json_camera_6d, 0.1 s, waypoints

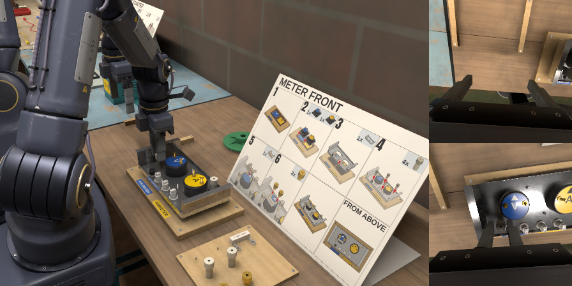R -140 26 1011, 1 87 49, 49 42 -76, 25. L -256 -116 1118, 1 87 49, 53 41 -74, 110. Base. Camera 595, 0 -87 -49
{"right": {"position": [-0.140, 0.026, 1.011], "rotation": [0.870, -0.247, 0.427, 0.493, 0.422, -0.761], "gripper": 0.025}, "left": {"position": [-0.256, -0.116, 1.118], "rotation": [0.848, -0.266, 0.459, 0.530, 0.413, -0.740], "gripper": 0.110}, "base": [0.000, 0.000, 0.000]}

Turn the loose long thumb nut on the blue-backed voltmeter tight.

{"right": {"position": [-0.140, 0.026, 1.010], "rotation": [0.543, -0.414, 0.731, 0.840, 0.261, -0.476], "gripper": 0.025}, "left": {"position": [-0.255, -0.116, 1.118], "rotation": [0.852, -0.253, 0.458, 0.524, 0.414, -0.745], "gripper": 0.110}, "base": [0.000, 0.000, -0.001]}
